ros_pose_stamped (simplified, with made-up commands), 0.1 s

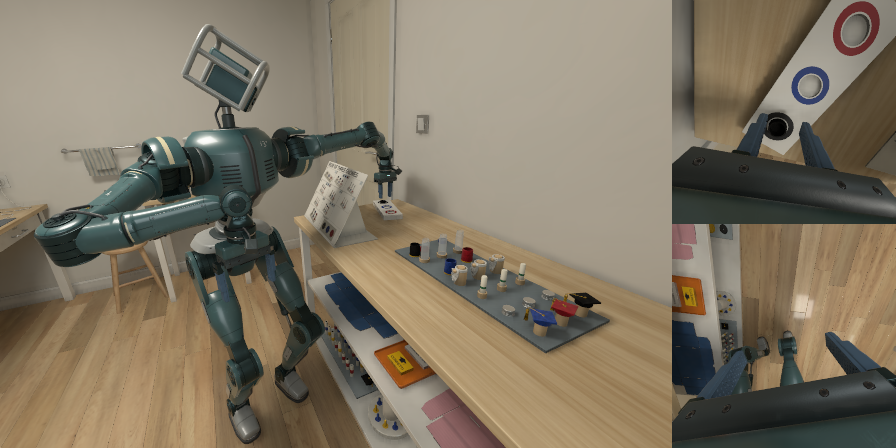R 378 -173 108, 0 0 -100, 0 -100 0, 110. L 41 778 72, 0 0 -100, -28 -96 0, 45. Base. Camera 986 -440 484, -69 63 -34, 69 73 -5
right_pose: {position: {x: 0.3784, y: -0.1731, z: 0.1082}, orientation: {x: 1.000, y: 0.000, z: 0.000, w: 0.000}}
right_gripper: {position: 0.1100}
left_pose: {position: {x: 0.0410, y: 0.7779, z: 0.0716}, orientation: {x: -0.990, y: 0.139, z: 0.000, w: 0.000}}
left_gripper: {position: 0.0453}
base: {forward: 0.0000, left: 0.0000, turn_left: 0.000}

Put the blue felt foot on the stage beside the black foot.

right_pose: {position: {x: 0.3787, y: -0.1732, z: 0.1080}, orientation: {x: 1.000, y: 0.000, z: 0.000, w: 0.000}}
left_pose: {position: {x: 0.0943, y: 0.7510, z: 0.0799}, orientation: {x: -0.990, y: 0.139, z: 0.001, w: -0.001}}
